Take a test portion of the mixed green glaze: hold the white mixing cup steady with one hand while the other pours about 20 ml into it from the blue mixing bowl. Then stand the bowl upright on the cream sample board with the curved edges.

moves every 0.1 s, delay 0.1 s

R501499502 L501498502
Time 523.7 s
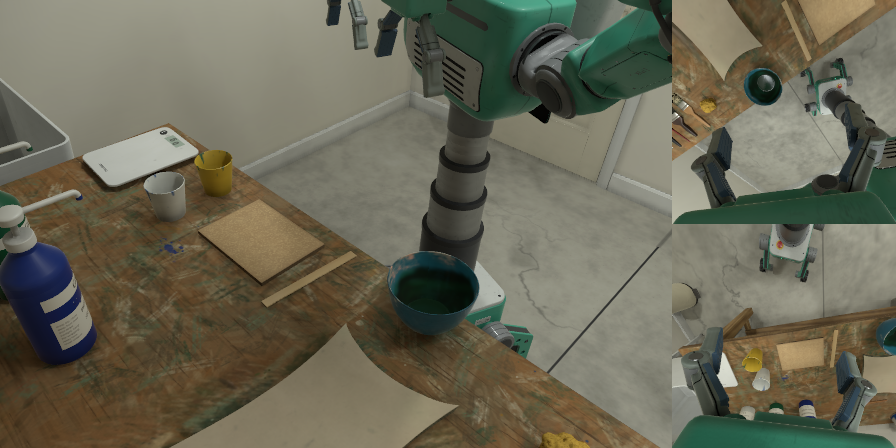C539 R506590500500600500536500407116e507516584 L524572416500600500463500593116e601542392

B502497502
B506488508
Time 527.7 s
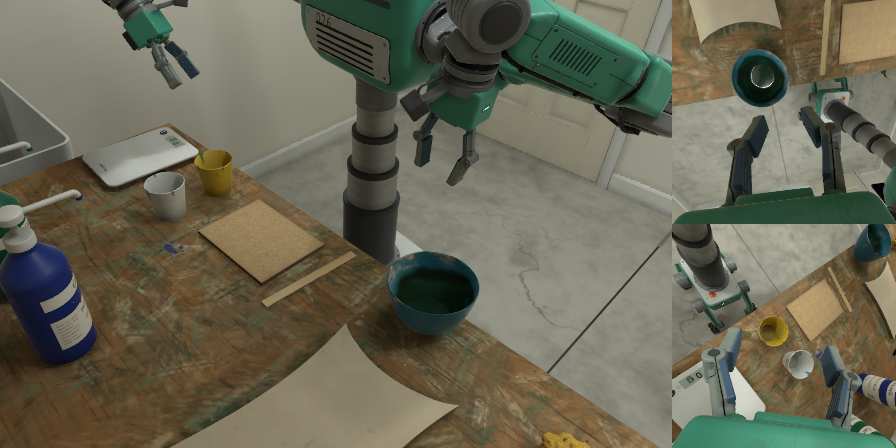C539 R425611499556578473484478404090e406548596 L539604405488599509425485565042e615587430

R472514490499515486500e482532499 L524521479501496501500
R473513490499514487500e484532499 L525521479501496502500
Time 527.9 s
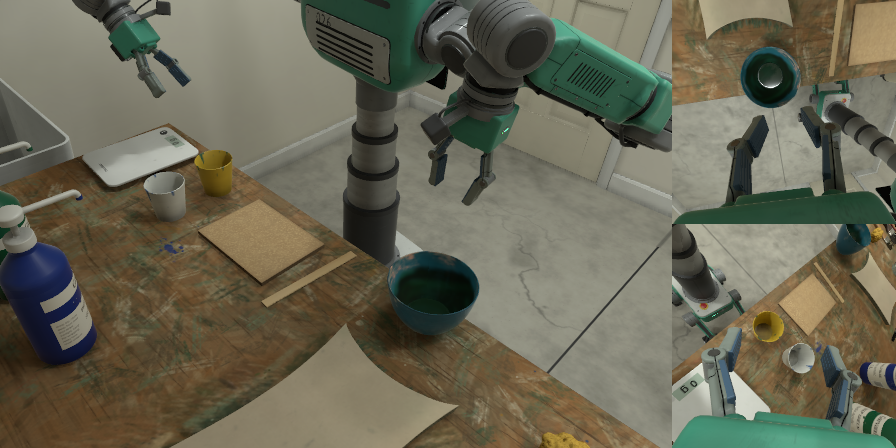C539 R419615496561572466472480406090e403554596 L544608400487599510423484562042e617593431

R474514490498514487500 L524521480502496502500e510519506
R476516489498515487500 L523522481502496502500e509513507
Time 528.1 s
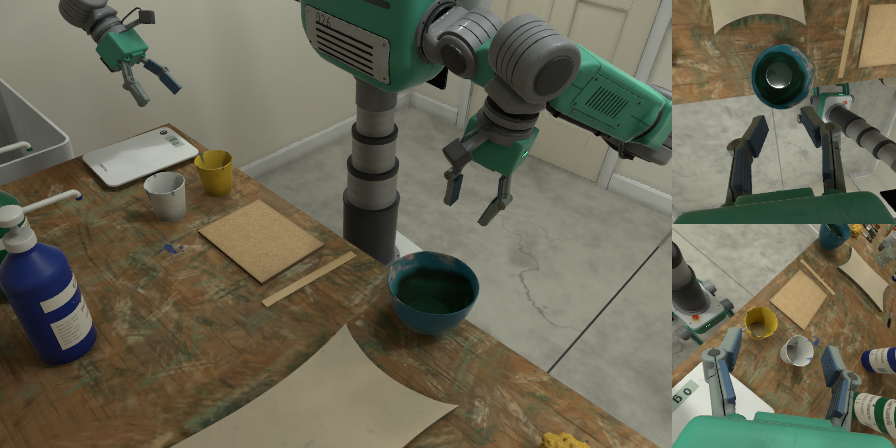C539 R414618494563566459461482410090e399560596 L549613396484598511422481560042e619599433

R478520489498515486500 L519526483501496501500e510510508
R482523487499514486500 L515527486501496502500
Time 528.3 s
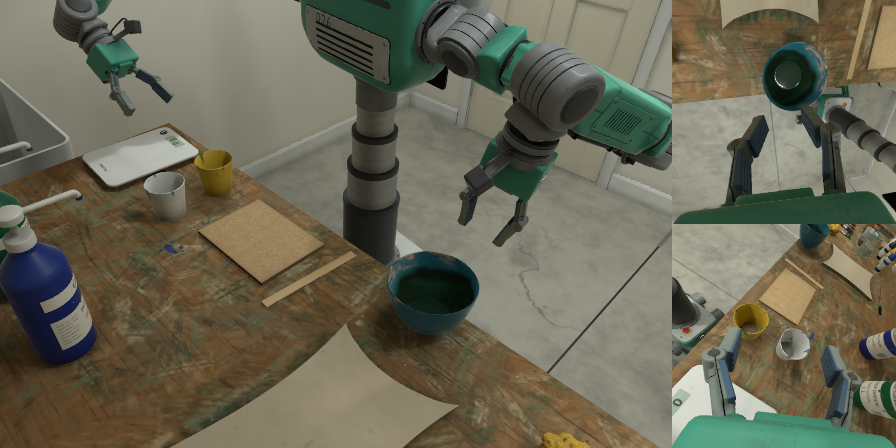C539 R410621492565561454452485414090e398563597 L552617392483598512421479558042e621600434

R488528486499514487500 L510528491501496501500
R495531484498513488500 L506527495501497501500
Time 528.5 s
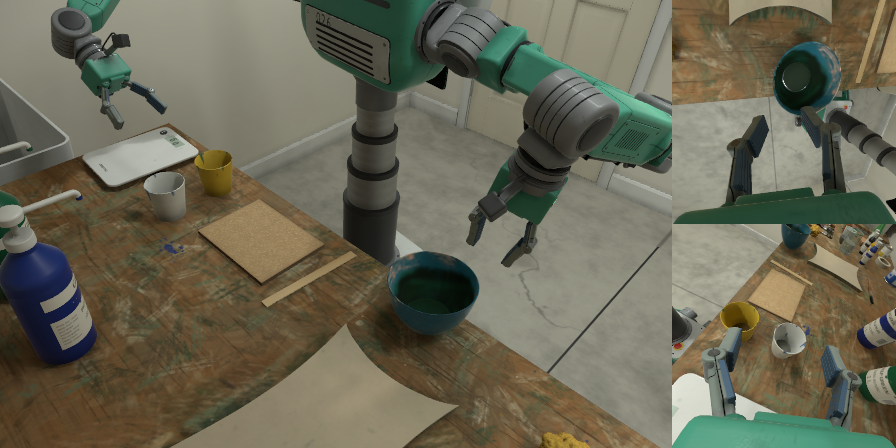C539 R406628488565552445440491420090e395573595 L555625389481597513419477555042e623604436

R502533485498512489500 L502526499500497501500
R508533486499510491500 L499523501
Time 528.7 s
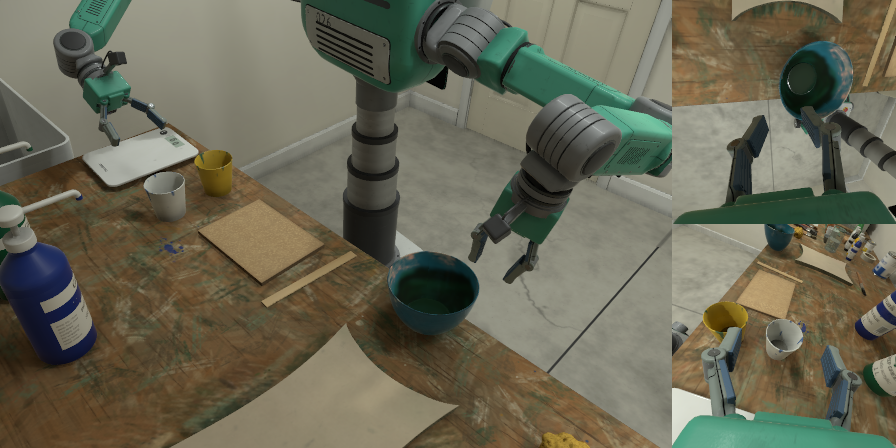C539 R406635484564546439433495426090e394580594 L556631388480597513418477553042e624606437

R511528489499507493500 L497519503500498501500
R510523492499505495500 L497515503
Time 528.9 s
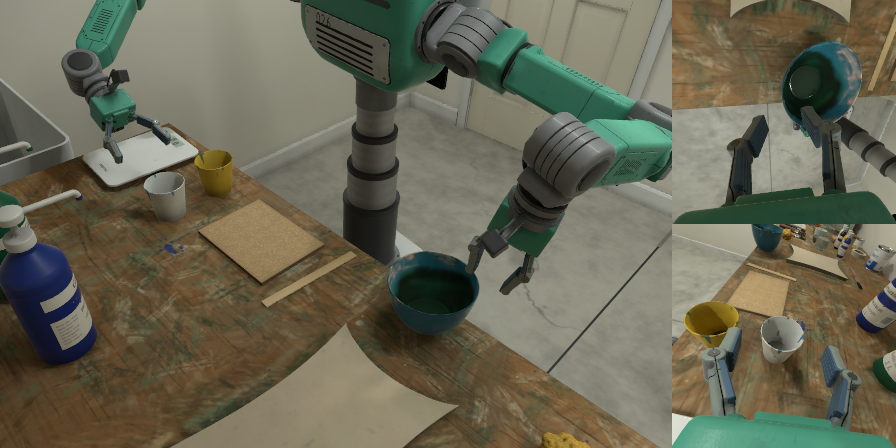C539 R408642482563542435429499430090e394585593 L555636388480597513418476552042e625607438

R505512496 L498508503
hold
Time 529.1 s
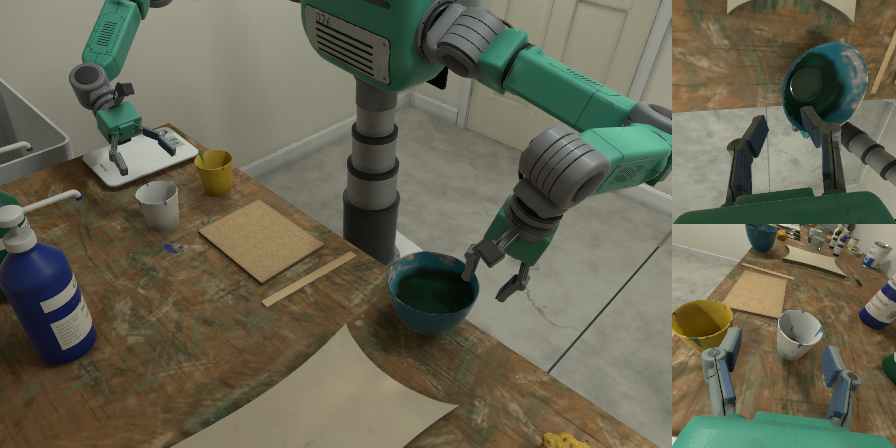C539 R409646480563541434427500431090e394589592 L555639389480597513418476551042e625608439

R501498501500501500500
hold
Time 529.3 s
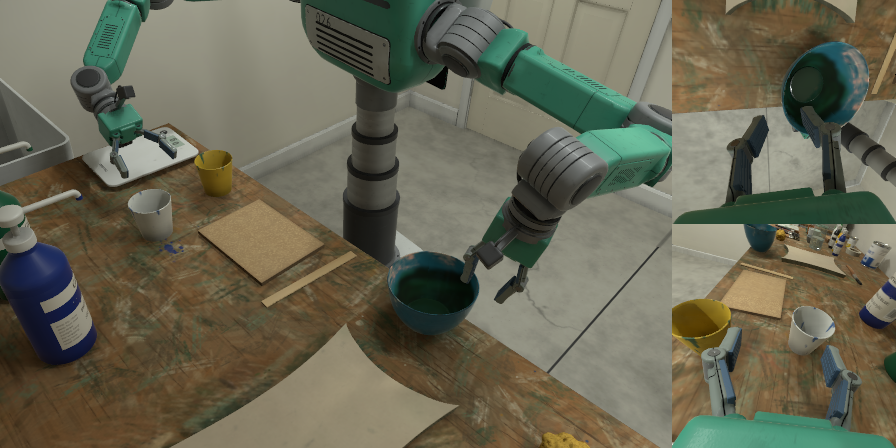C539 R409645480562541433427500432090e394588592 L555639389479597513418476551042e625608439

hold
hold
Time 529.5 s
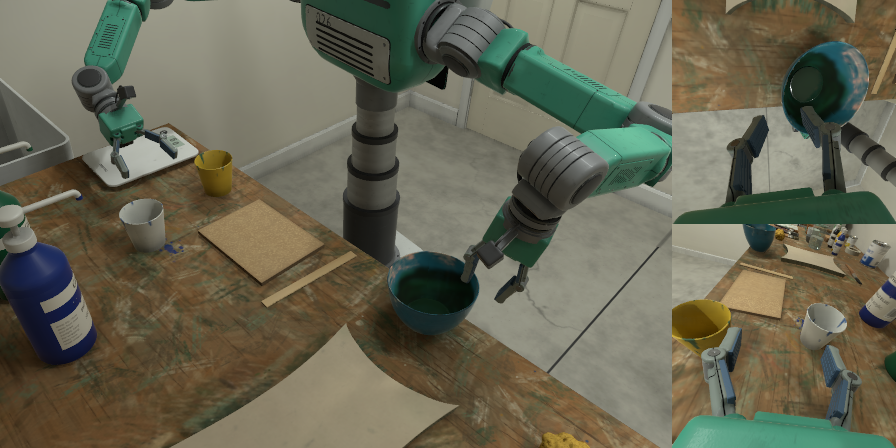C539 R409645480562541433427500432090e394588592 L555638389479597513418476551042e625608439

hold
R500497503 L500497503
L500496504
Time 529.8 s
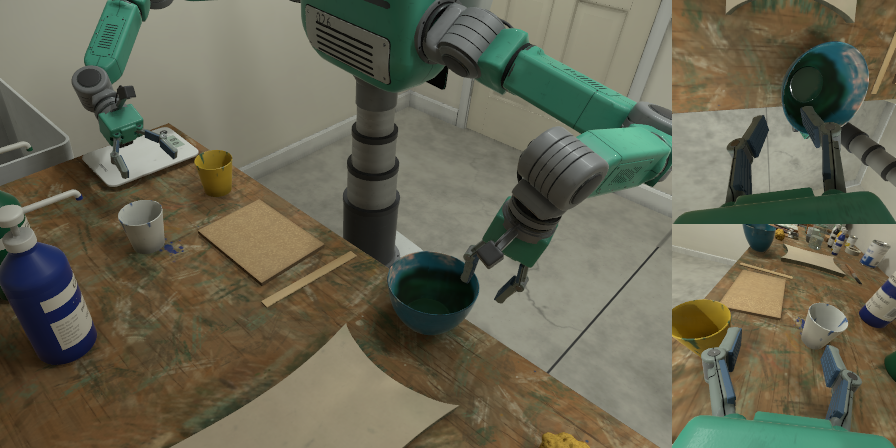C539 R409645480562541433427500432090e394588592 L555638389479597513418476551042e625608439

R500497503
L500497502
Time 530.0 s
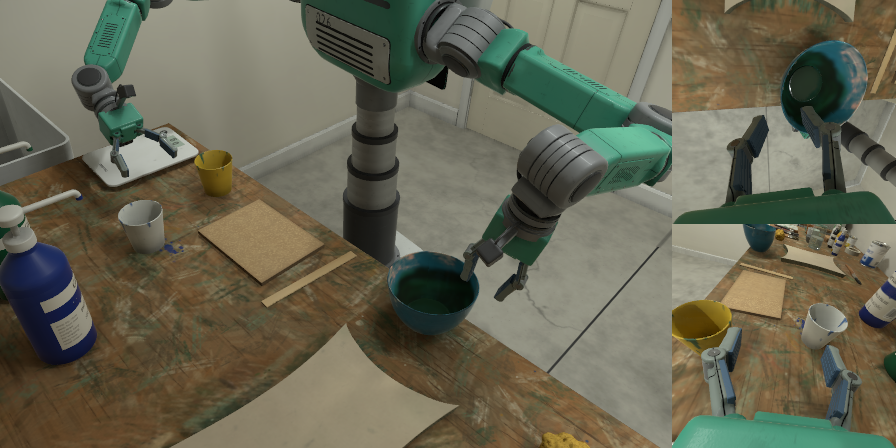C539 R409645481562541433427500432090e394588593 L555638389479597513418476551042e625608439

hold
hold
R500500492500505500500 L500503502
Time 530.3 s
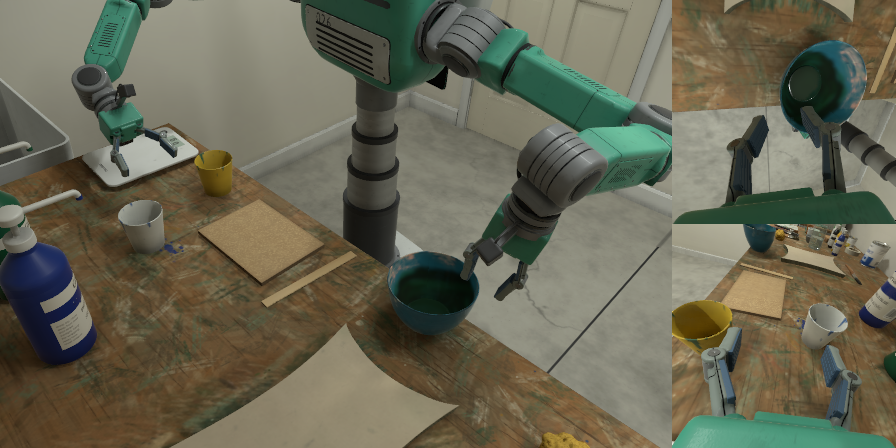C539 R409645481562541433427500432090e394588593 L555638389479597513418476551042e625608439

R501502481500511500500 L499508503
R502503473500515500500 L498512503
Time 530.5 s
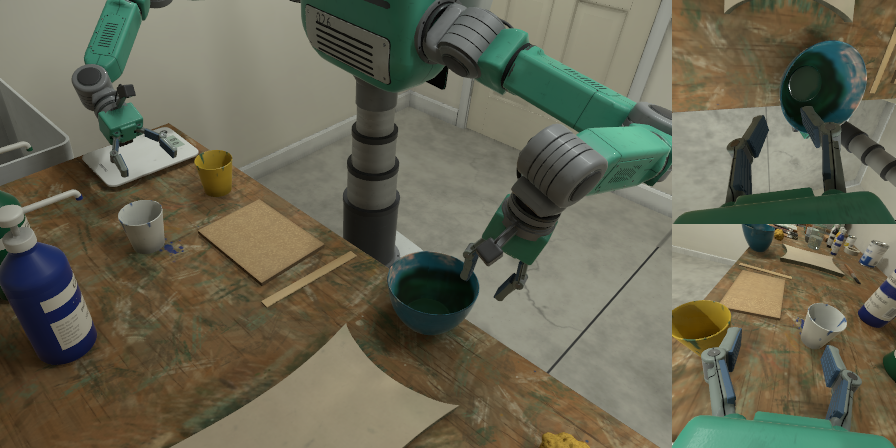C539 R409645478559541430424500435090e394588591 L554639389479597513418476551042e626609439

R501503469499517500500 L498513503
R500502469499518500500 L498513504
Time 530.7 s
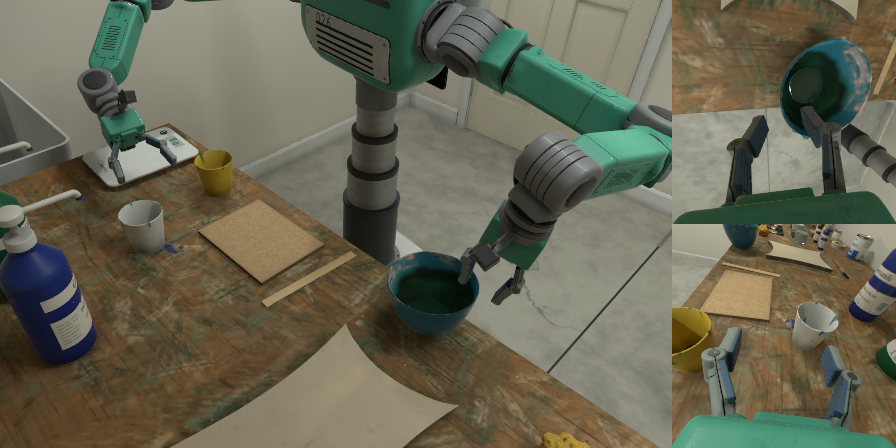C539 R409646472551541424417500444090e395589589 L554642390479597513418476551042e626609439

R501504469500518500500 L498513504
R502506470500515501500 L498511504500500500500
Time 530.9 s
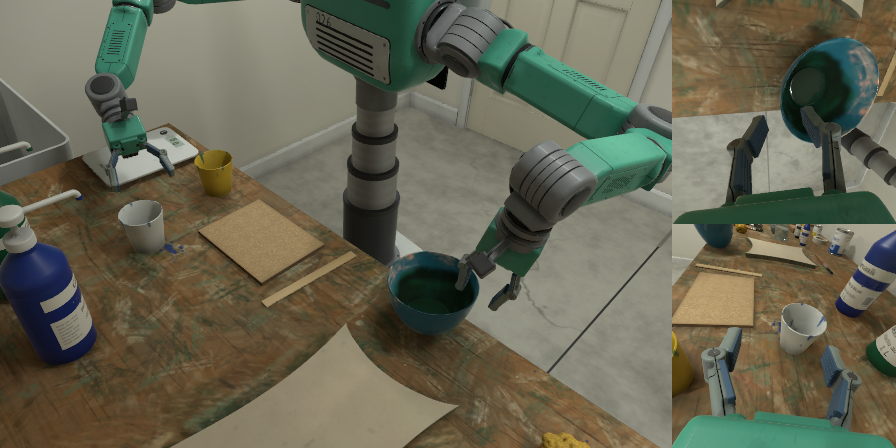C539 R409647465541541418411500455090e396590586 L553645390480597513418476551042e626610440

R504510471500512501500 L499511503
R505513475499508500500 L499509503
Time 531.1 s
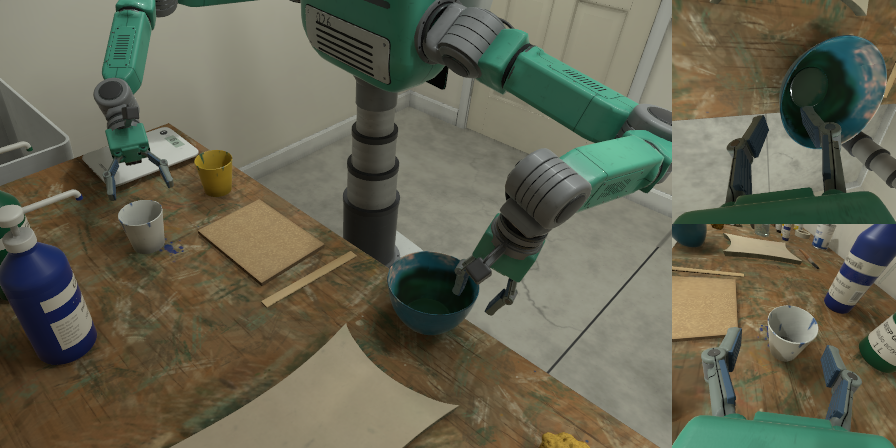C539 R409649458533541415407500464090e398592581 L553648391480597513418476551042e626610440

R506515480 L499509503
R505515484 L498507503
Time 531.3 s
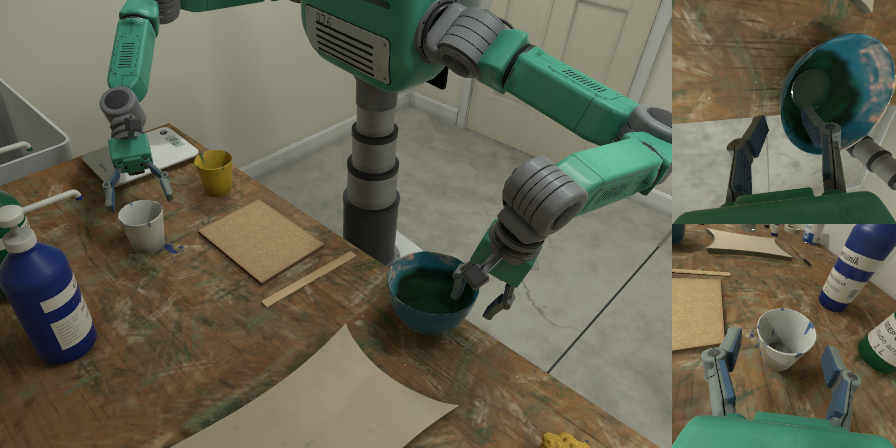C539 R411653453529541413405500468090e401596577 L553650391480597513418476551042e627610440

R505512487 L498506503
R505510490 L499505503
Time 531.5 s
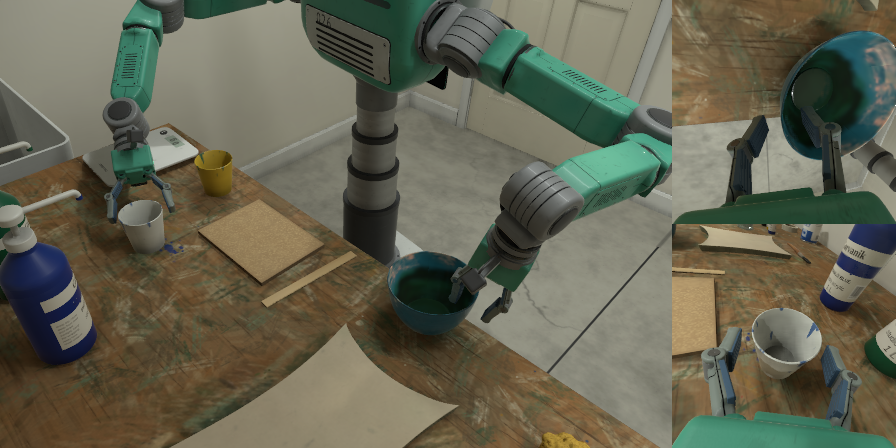C539 R411655450529540413405500468090e402598575 L552652391480597513418476551042e627610440

R504508492 L500504503
R502504496 L500502502
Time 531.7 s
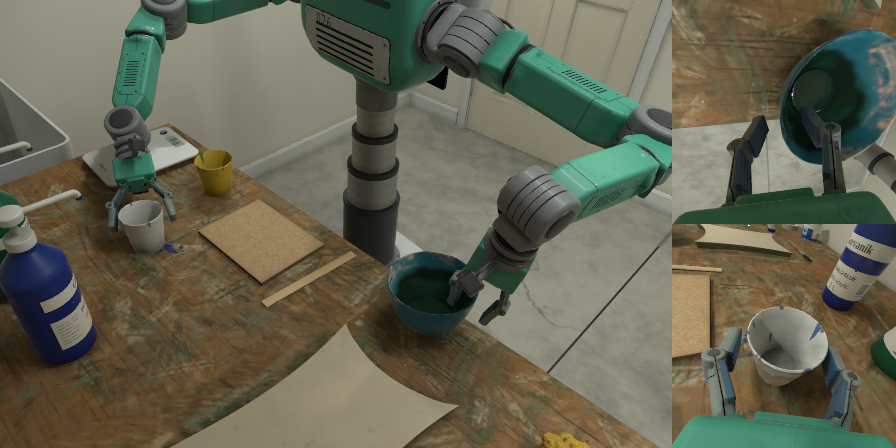C539 R412658448529540413405500468090e404600572 L552654391480597513418476551042e627611440

hold
hold
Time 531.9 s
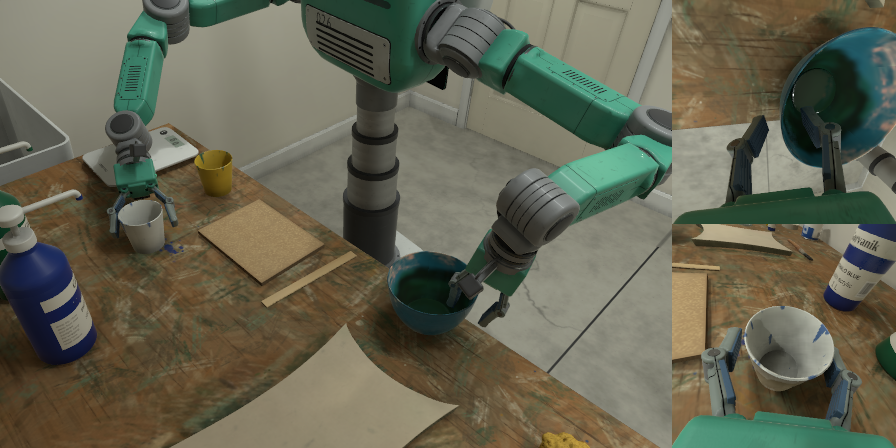C539 R413659446529540413405500469090e405602571 L552655391480597513418476551042e627611441

L500497502
R500498501500500500476 L500497502500500500460
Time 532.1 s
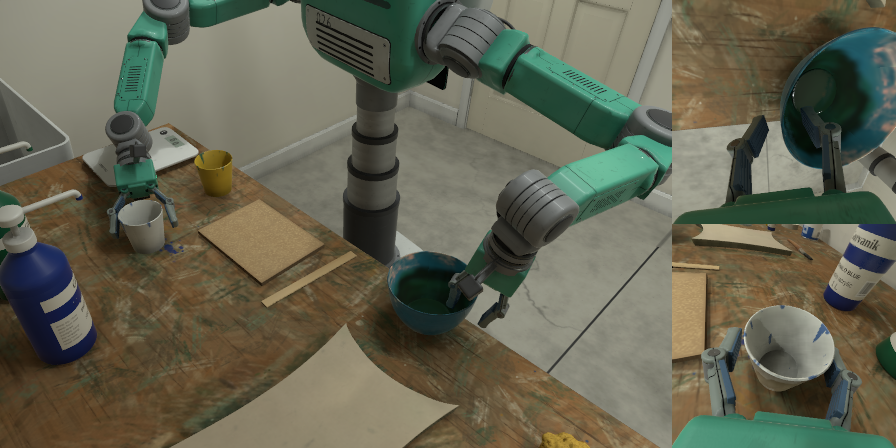C539 R413659446529540413405500469090e405602571 L552655391480597513418476551042e627611441

L500498501500500500460
L500498501500500500460
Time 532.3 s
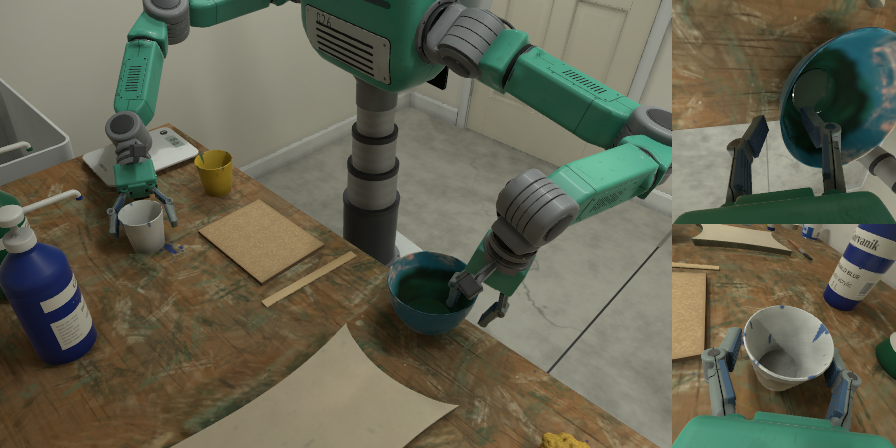C539 R413659446529540413405500469090e405602571 L552655391480597513418476551042e627611440

R501498502
hold
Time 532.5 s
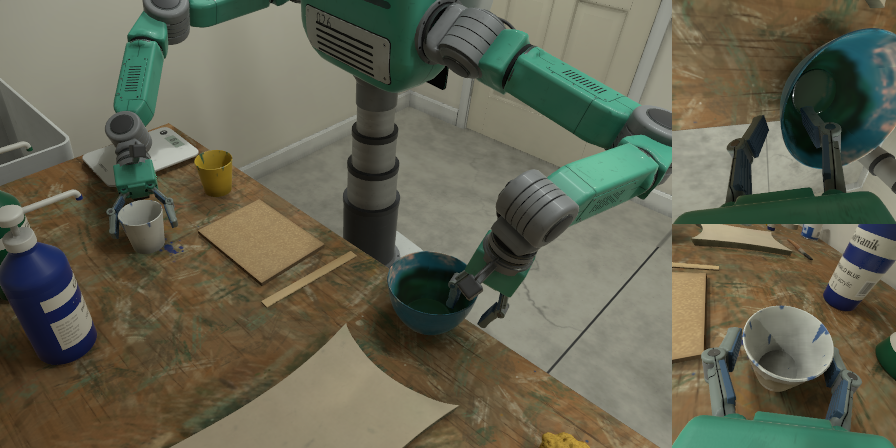C539 R413659446529540413405500469083e405602571 L552655391480597513418476551029e627610440

L500498502500500500471
hold
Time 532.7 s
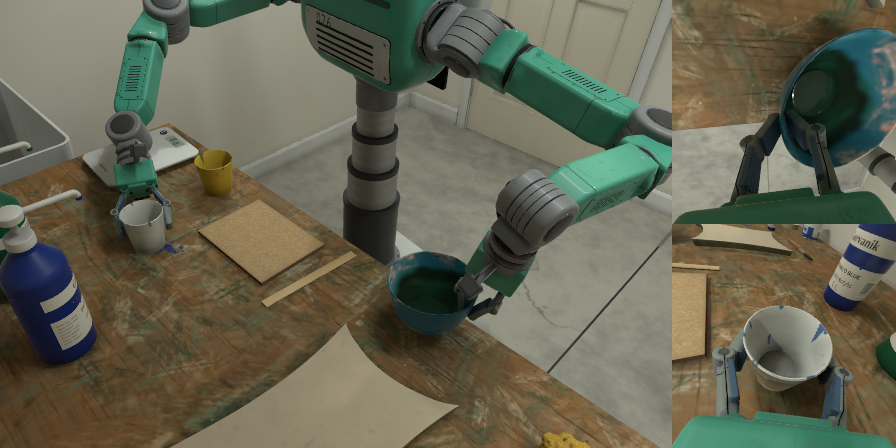C539 R413659446529540413405500469070e405602571 L552655391480597513418476551005e627610440

hold
L501496502
L500485502499500500500
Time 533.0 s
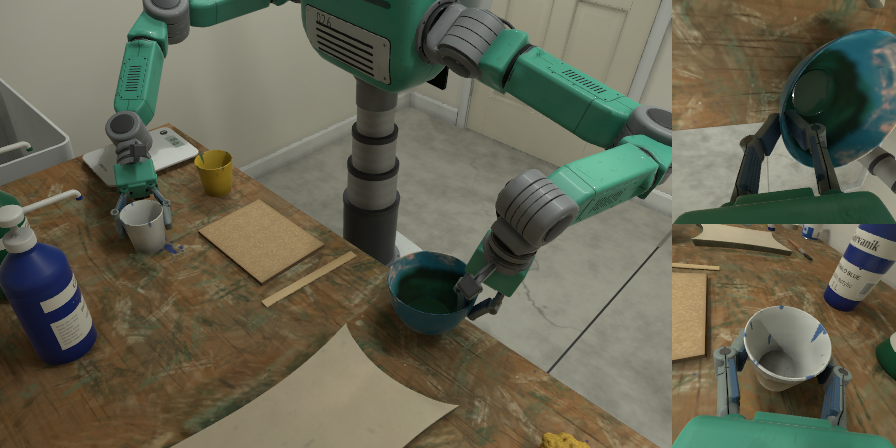C539 R413659446529540413405500469069e405602571 L552654391480597513418476551004e627610440

L496473502
L488462504498500500500
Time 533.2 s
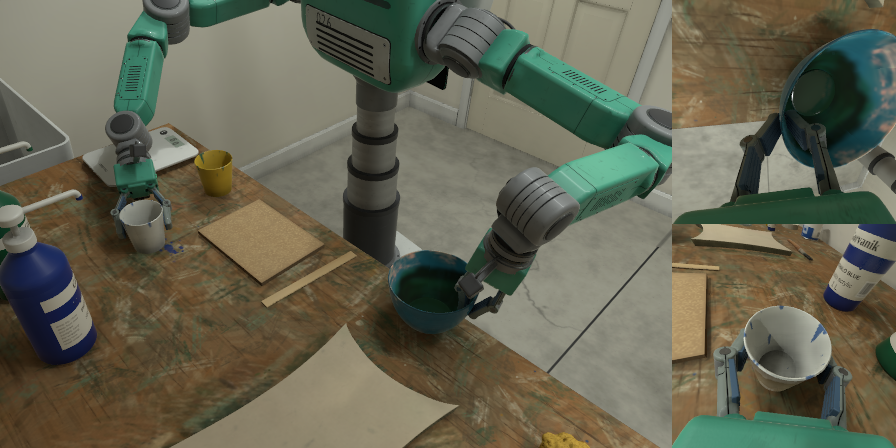C539 R413659446529540413405500469069e405602571 L552653391480597513418476551004e627610440

L480457507497500500500
L467462509495500500500
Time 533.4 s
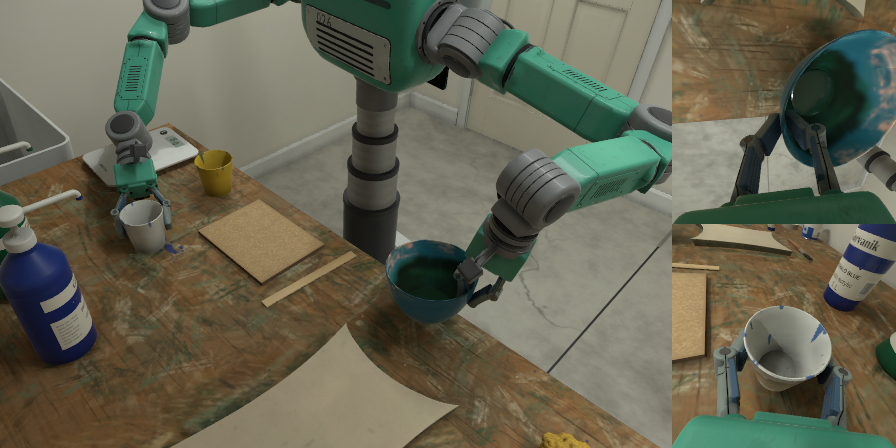C539 R413659446529540413405500469069e405602571 L549643392480597511418477552004e624607438

L455473511494500501500
L447484512493500501500
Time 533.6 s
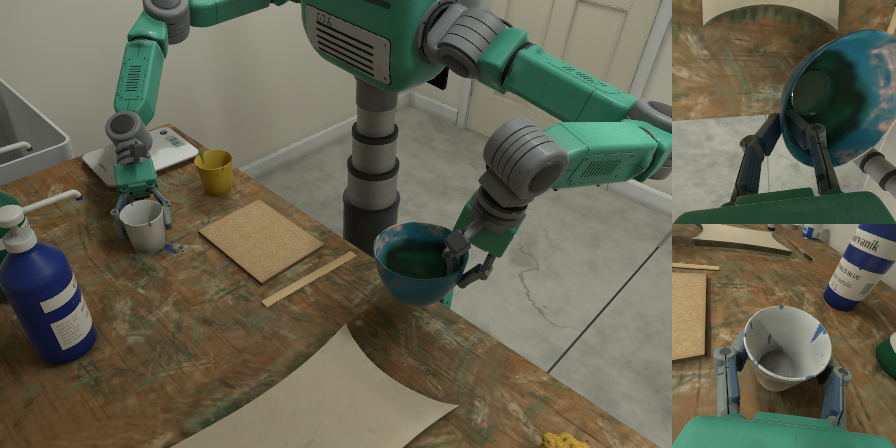C539 R413659446529540413405500469069e405602571 L541636394480598507417479553004e621600434

L445490512493500501500
L445493513493500501500
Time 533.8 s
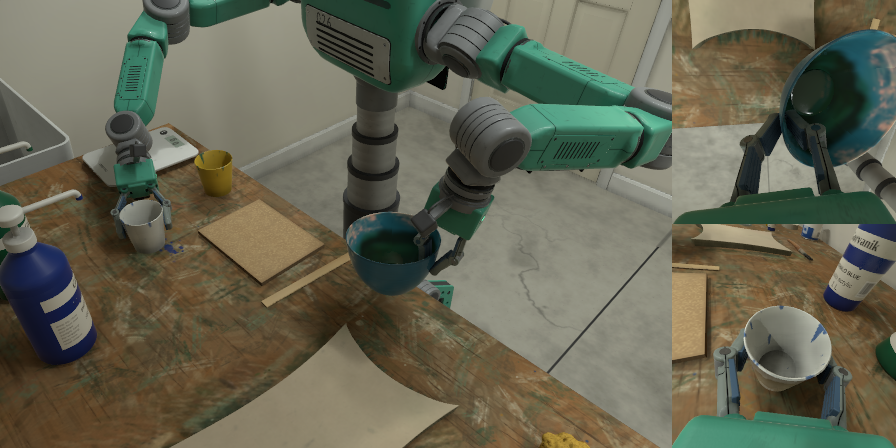C539 R413659446529540413405500469069e405602571 L533634396480598503417481553004e618597432

L445494513493500501500
L445494513493500501500
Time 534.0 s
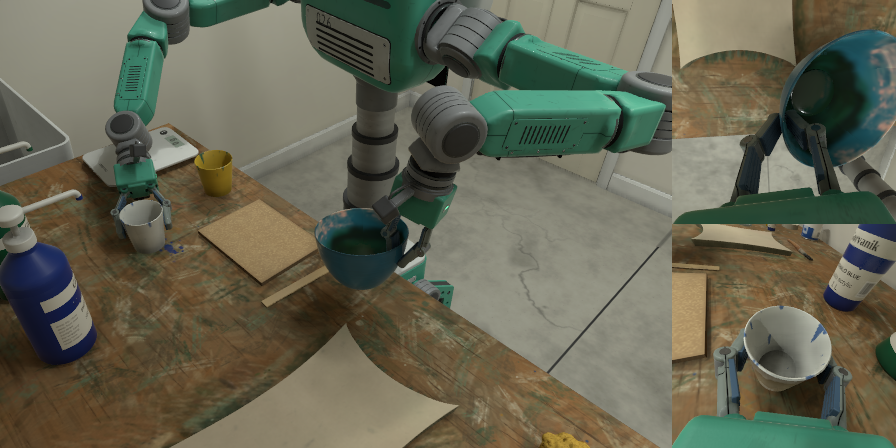C539 R413659446529540413405500469069e405602571 L519633399480598497417485554004e608584427

L445494513493501501500
L445494512492501502500
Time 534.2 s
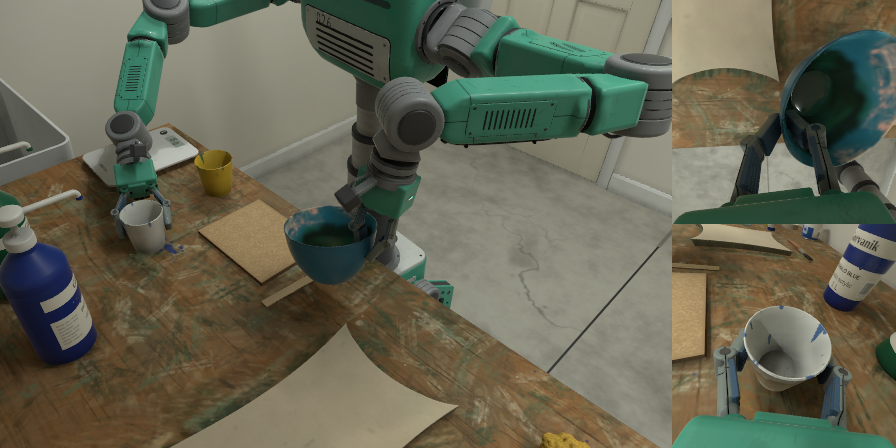C539 R413659446529540413405500469069e405602571 L507632401480598492417488555004e598576424

L444493512492500502500
L445493513493500501500
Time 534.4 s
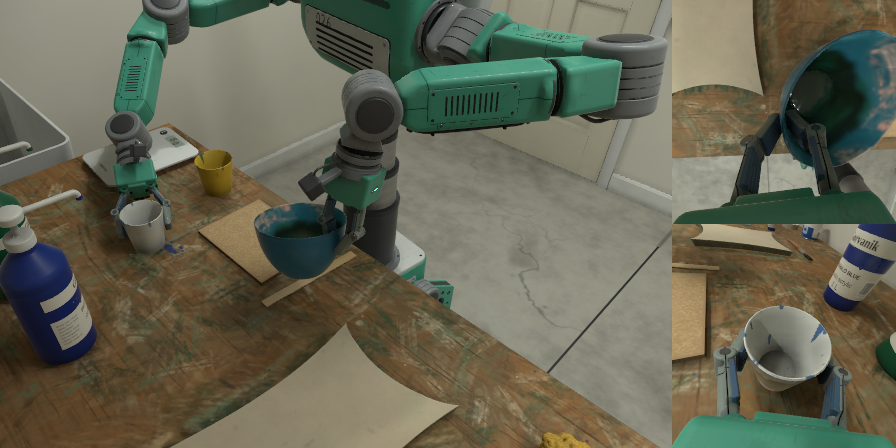C539 R413659446529540413405500469069e405602571 L496631404479597487418490556004e588569423

L445493513493500501500
L445493512492500501500
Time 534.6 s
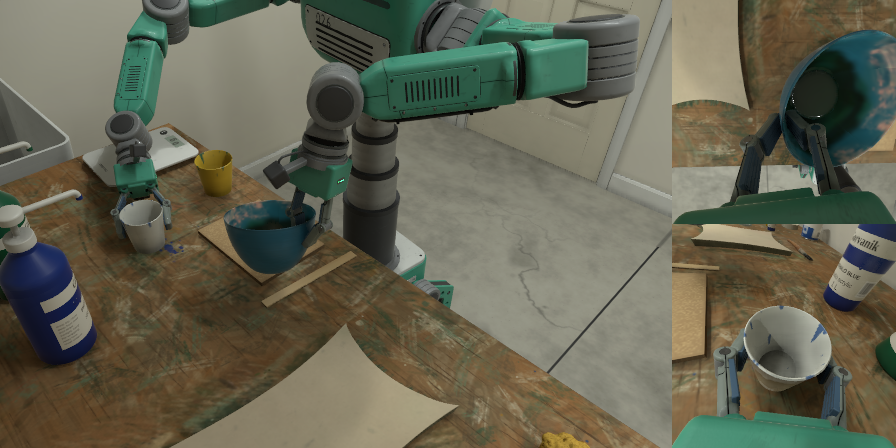C539 R413659446529540413405500469069e405602571 L487630405480596483418493556004e582566422

L445494512492500501500
L444494513492500502500
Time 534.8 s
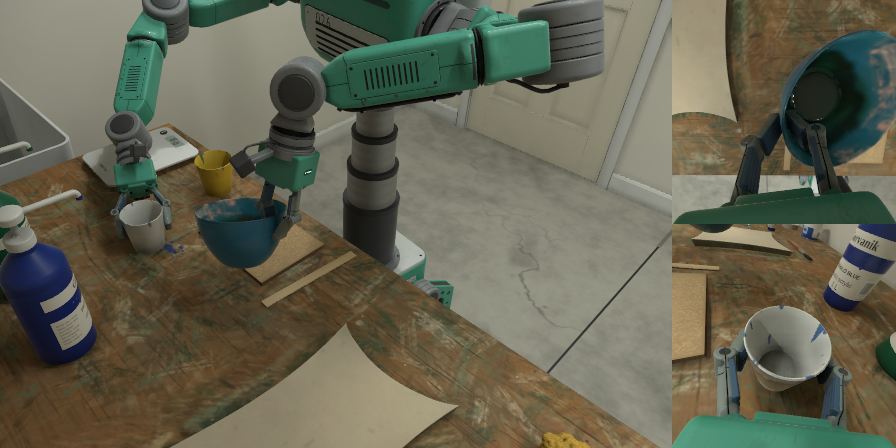C539 R413659446529540413405500469069e405602571 L473629408480595476417496556004e564559424

L444493513490501502500
L445493515488501501500
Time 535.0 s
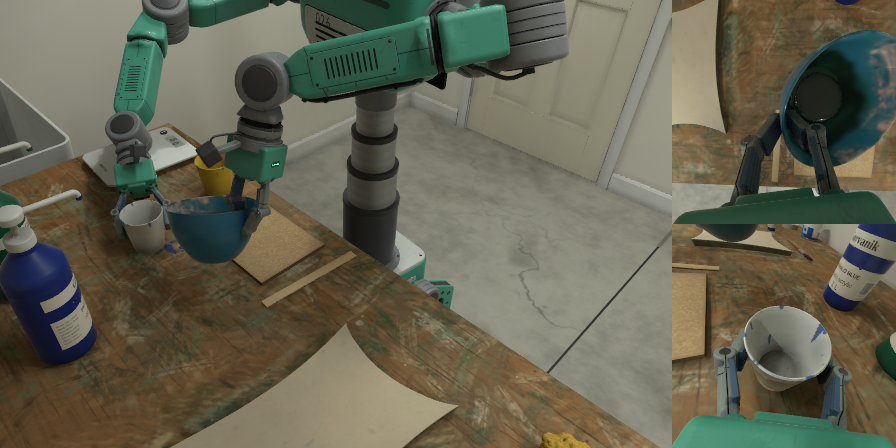C539 R413659446529540413405500469069e405602571 L461628411479593471418499557004e552556426

L447494516486500501500e441495518
L450494518484500501500
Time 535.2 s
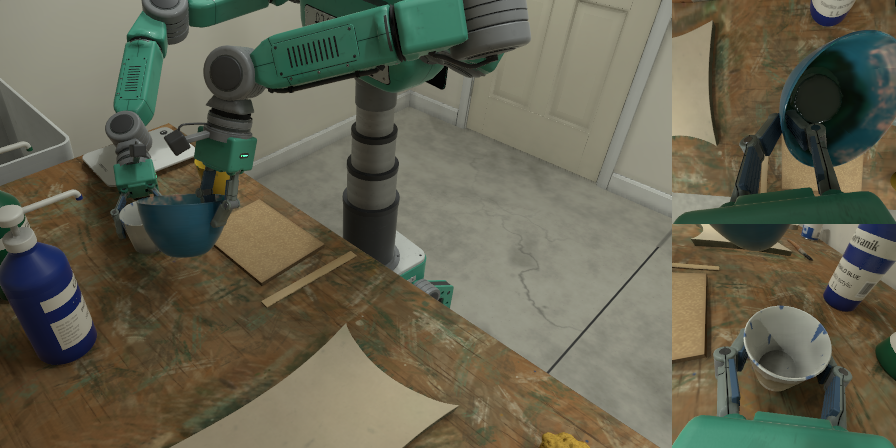C539 R413659446529540413405500469069e405602571 L453628413479591465418503557004e546555428

L454494518482500501500
L461494516483501502500
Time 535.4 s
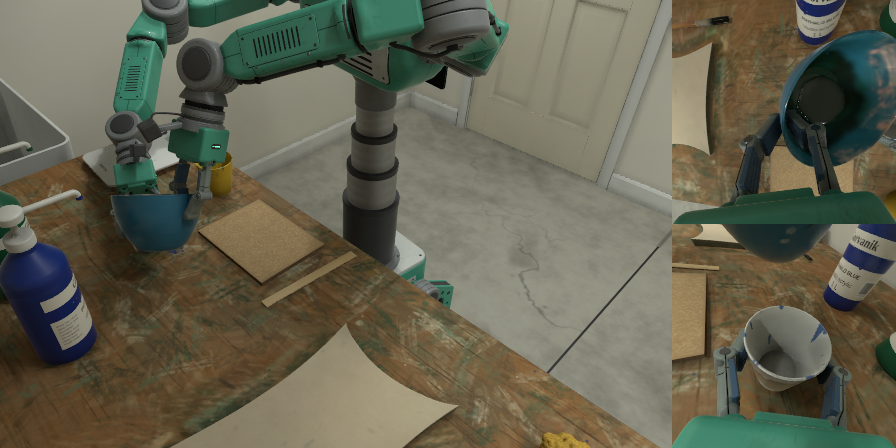C539 R413659446529540413405500469069e405601571 L440627418479585453418510556004e529553436

L468495514485500502500
L475496511488500501500
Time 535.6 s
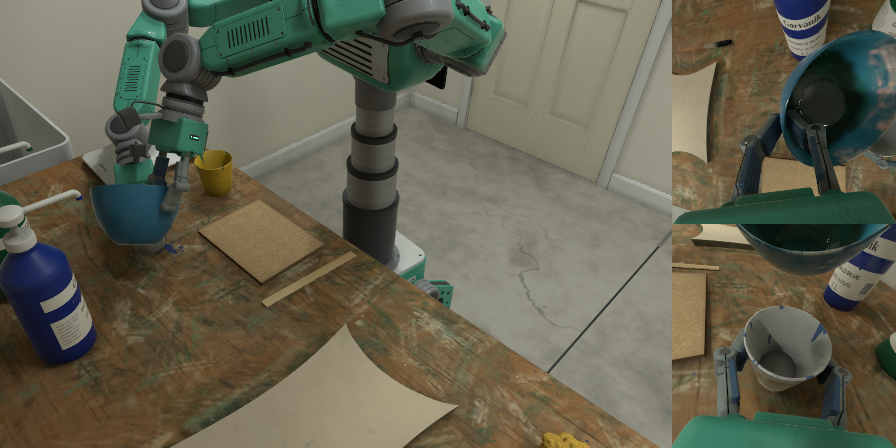C539 R413659446529540413405500469069e405601571 L432626421477579443418516555004e521552441

L480496510490500500500
L489497506494500500500
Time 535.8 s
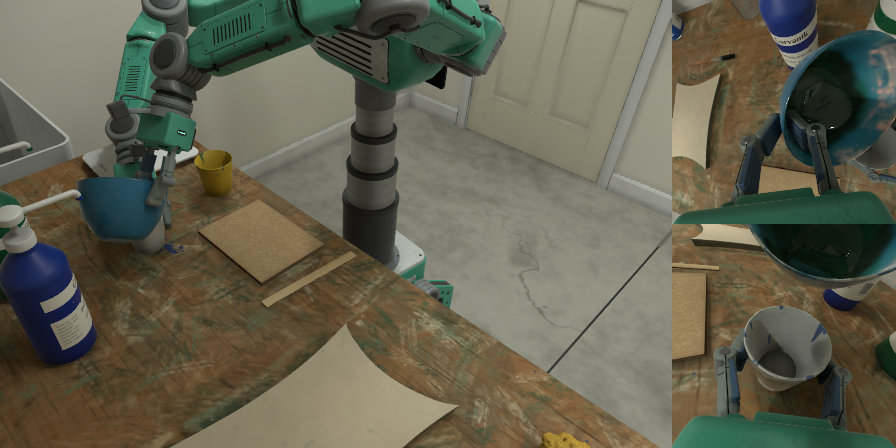C539 R413659446529540413405500469069e405601570 L426626423477574437418520553004e516552445

hold
L501498501500501501500
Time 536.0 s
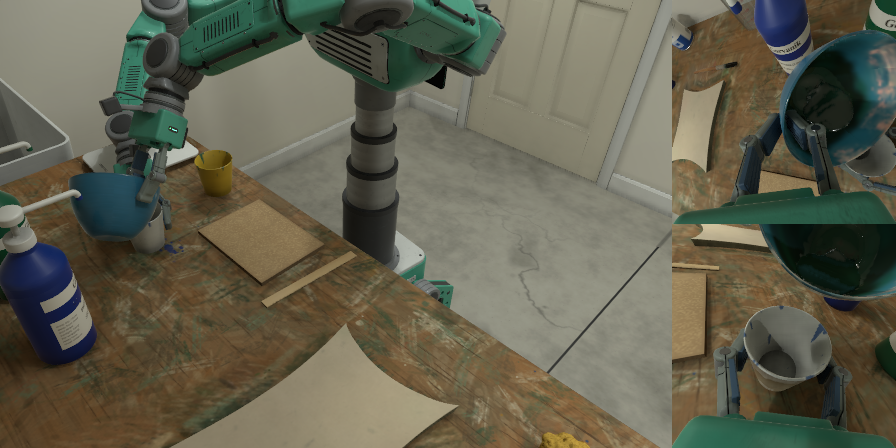C539 R413659446529540413405500469069e405601570 L425625424478572434417522552004e514552446

hold
hold
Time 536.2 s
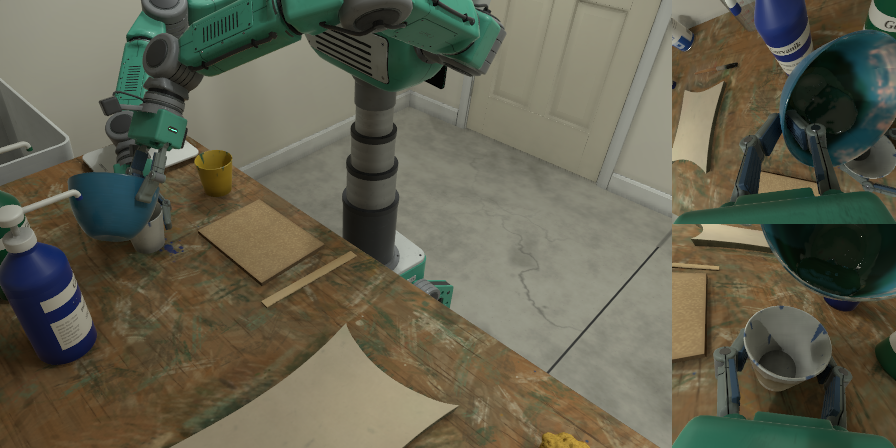C539 R413659446529540413405500469069e405601571 L425625424477572434418521553004e515552446

hold
hold
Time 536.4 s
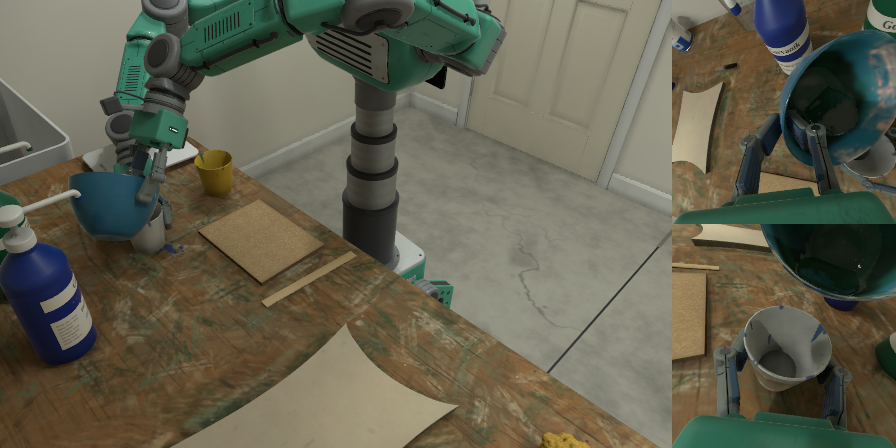C539 R413659446529540413405500469069e405601571 L425625424477572435418521553004e515552446

L501498500
L501499500
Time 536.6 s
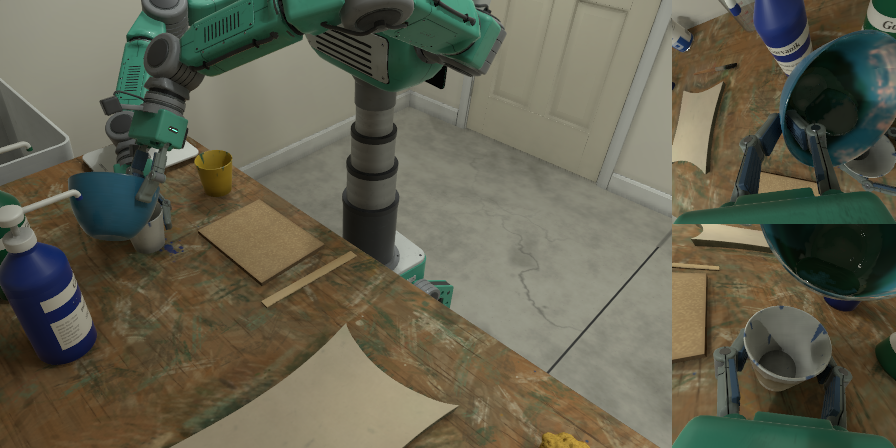C539 R413659446529540413405500469069e405601571 L425625424477572435418521553004e515552446

hold
hold
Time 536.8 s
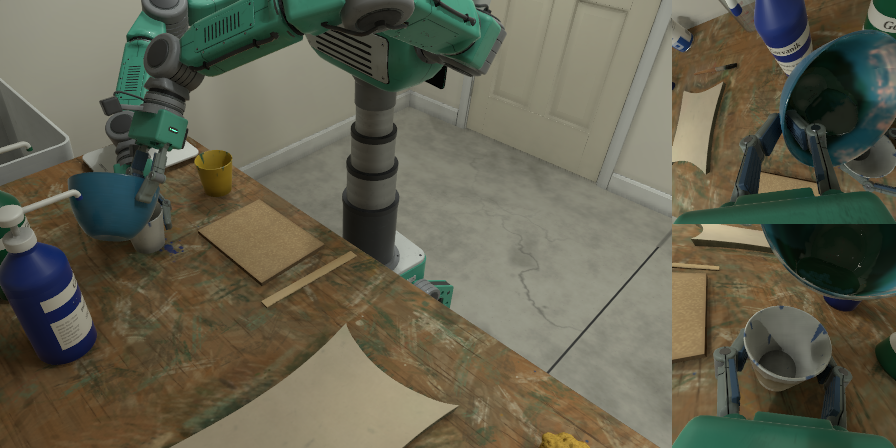C539 R413659446529540413405500469069e405601571 L425625424477572435418521553004e515552446

hold
hold
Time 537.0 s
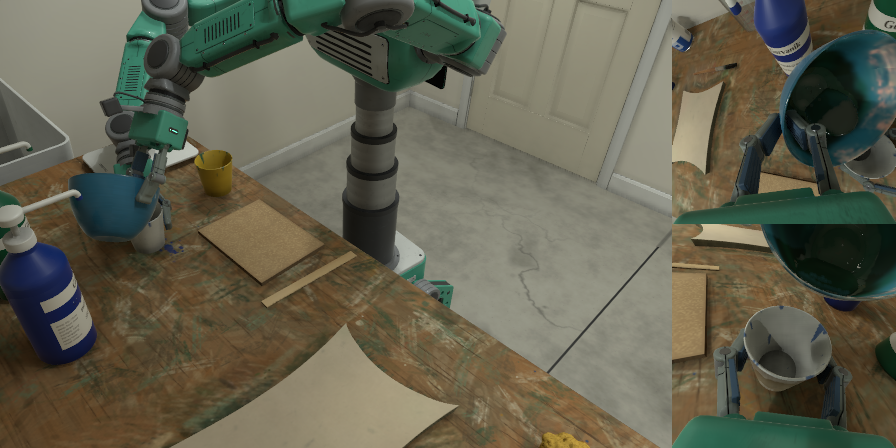C539 R413659446529540413405500469069e405601571 L425626424477572435418521553004e515552446

hold
hold
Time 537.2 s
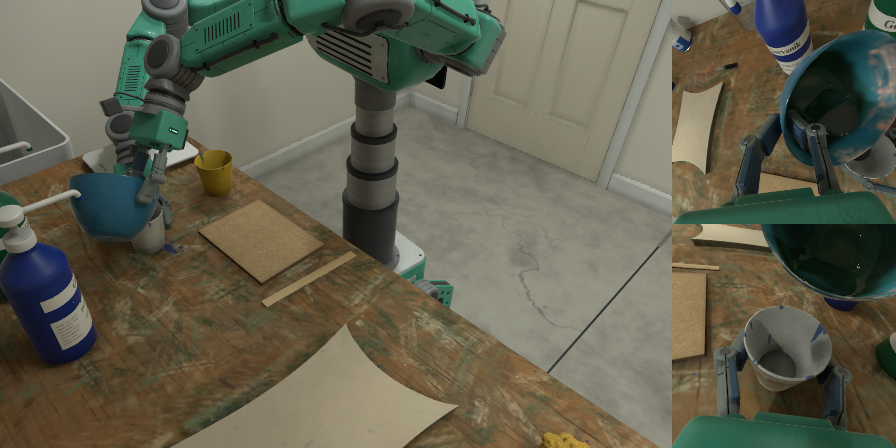C539 R413659446529540413405500469069e405601571 L425626424477572435418521553004e515552446

hold
hold
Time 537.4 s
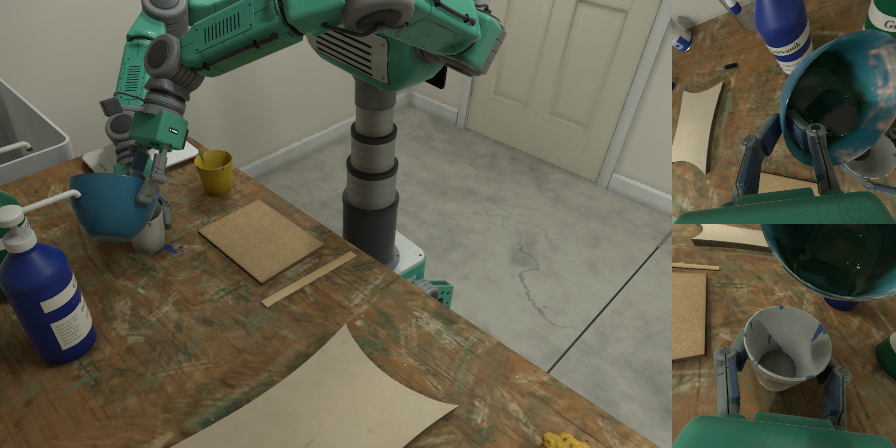C539 R413659446529540413405500469069e405601571 L425626424477572435418521553004e515552446

hold
hold
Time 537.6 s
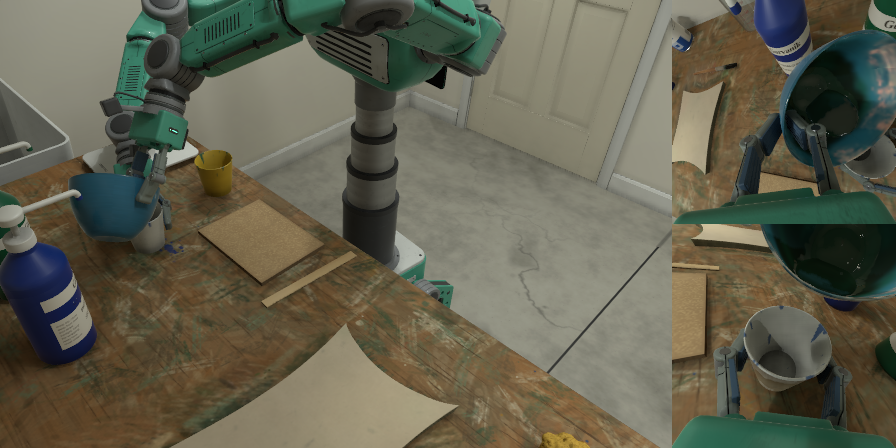C539 R413659446529540413405500469069e405601571 L425626424477572435418521553004e515552446

hold
hold
